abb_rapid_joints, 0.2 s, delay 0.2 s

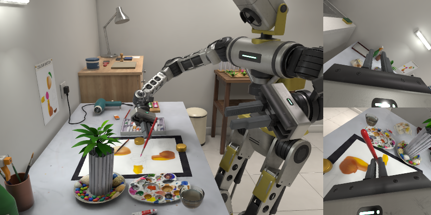R joints 52 53 -76 85 -49 45 63, 476 -146 101, 15 83 -54, 87 15 47, 8. L joints 109 101 -111 117 -102 5 -144, 497 396 386, 96 -28 -10, -20 -86 47, 22. Torso joints 425. Base. Camera 812 762 572, -38 -86 -34, -91 40 0
T_ROB_R: MoveAbsJ [52.0,52.9,-75.8,84.6,-49.2,44.8,62.6], vmax, fine, tool0;
T_ROB_R: g_MoveTo 8.1;
T_ROB_L: MoveAbsJ [108.8,100.8,-110.5,117.1,-101.6,5.3,-144.0], vmax, fine, tool0;
T_ROB_L: g_MoveTo 21.9;
Set_torso [424.6];
Set_base [0.0,0.0,0.0];

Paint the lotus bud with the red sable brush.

T_ROB_R: MoveAbsJ [49.9,50.8,-75.4,80.9,-48.4,45.0,59.2], vmax, fine, tool0;
T_ROB_R: g_MoveTo 0.2;
T_ROB_L: MoveAbsJ [108.8,100.8,-110.6,117.0,-101.7,5.3,-143.9], vmax, fine, tool0;
